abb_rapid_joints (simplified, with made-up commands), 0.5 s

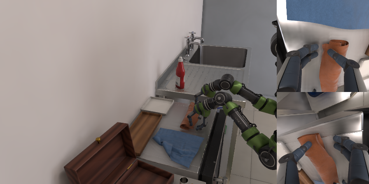R joints 8 -17 135 -8 -62 -167, 454 -287 26, 29 -3 -95, -90 33 -29, 56, tips 0 -38 146, 12 34 145, -12 36 146. L joints -45 3 116 -32 -70 -148, 476 -63 24, 29 -3 -96, 94 -16 29, 23, tips 0 20 145, 12 -19 146, -12 -19 146. Torso joints 599. Base. Camera 413 1146 856, 27 -85 -46, -96 -28 -5
T_ROB_R: MoveAbsJ [7.9,-17.1,135.1,-8.4,-61.6,-166.6], v10, fine, tool0;
T_ROB_R: g_MoveTo 55.8;
T_ROB_R: Set_thumb [0.0,-38.1,145.8];
T_ROB_R: Set_index [11.5,34.1,145.3];
T_ROB_R: Set_middle [-11.5,35.6,146.2];
T_ROB_L: MoveAbsJ [-45.1,2.6,115.8,-31.7,-70.4,-147.6], v10, fine, tool0;
T_ROB_L: g_MoveTo 22.6;
T_ROB_L: Set_thumb [0.0,20.4,145.4];
T_ROB_L: Set_index [11.5,-19.3,146.2];
T_ROB_L: Set_middle [-11.5,-19.3,146.3];
Set_torso [598.9];
Set_base [0.0,0.0,0.0];

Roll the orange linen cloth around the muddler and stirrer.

T_ROB_R: MoveAbsJ [8.3,-17.7,136.3,-7.6,-63.6,-167.1], v10, fine, tool0;
T_ROB_R: g_MoveTo 63.5;
T_ROB_R: Set_thumb [0.0,-38.4,145.7];
T_ROB_R: Set_index [11.5,45.5,147.2];
T_ROB_R: Set_middle [-11.5,39.7,147.1];
T_ROB_L: MoveAbsJ [-45.6,2.4,117.5,-30.6,-73.8,-148.5], v20, fine, tool0;
T_ROB_L: g_MoveTo 23.2;
T_ROB_L: Set_thumb [0.0,20.8,145.7];
T_ROB_L: Set_index [11.5,-20.4,146.1];
T_ROB_L: Set_middle [-11.5,-19.7,146.4];
Set_base [0.1,0.0,0.0];
